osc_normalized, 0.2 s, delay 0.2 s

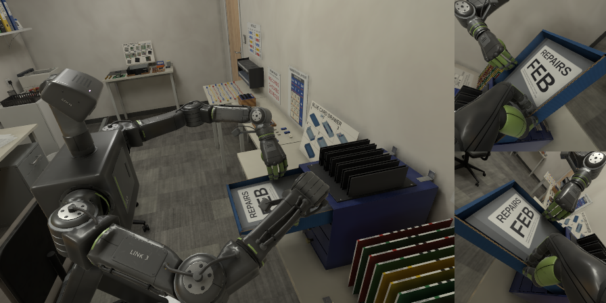R 577 -169 253, 13 0 -99, 3 100 0, 0, tips 15 39 124, 21 50 126, 4 51 125, -14 51 121, -28 49 109. L 584 54 251, 13 0 -99, 4 100 0, 0, tips 16 -38 123, 21 -49 124, 6 -49 123, -13 -49 121, -27 -49 110. Base. Camera 343 -702 834, 10 86 -50, 98 -17 -10

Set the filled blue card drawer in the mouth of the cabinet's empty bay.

[0.057, 0.001, -0.005, 0.005, -0.046, -0.001, 1.00, 0.000, 0.000, 0.000, 0.000, 0.000, 0.000, 0.000, 0.000, 0.000, 0.000, 0.000, 0.000, 0.000, 0.000, 0.000, 0.052, -0.004, -0.004, -0.004, -0.053, -0.003, 1.00, 0.000, 0.000, 0.000, 0.000, 0.000, 0.000, 0.000, 0.000, 0.000, 0.000, 0.000, 0.000, 0.000, 0.000, 0.000, 0.000, 0.000, 0.000]
